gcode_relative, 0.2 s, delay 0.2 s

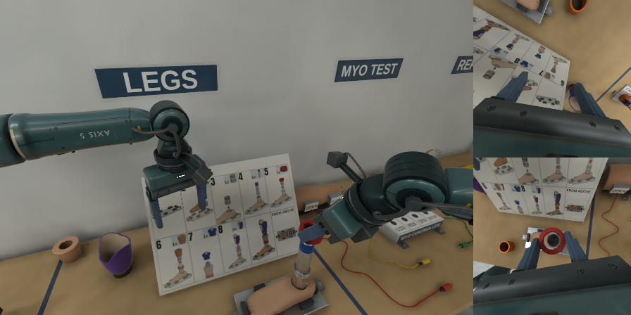R 466 -74 235, 35 42 -84, 76 -65 -1, 47. L 460 205 238, -1 1 -100, -71 70 1, 88. Base. Camera 119 17 571, 87 17 -47, 19 -98 0

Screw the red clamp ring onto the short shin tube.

T1 G91 G1 X0.4 Y0.1 Z-5.0 A0.0 B0.0 C0.0 S37.2
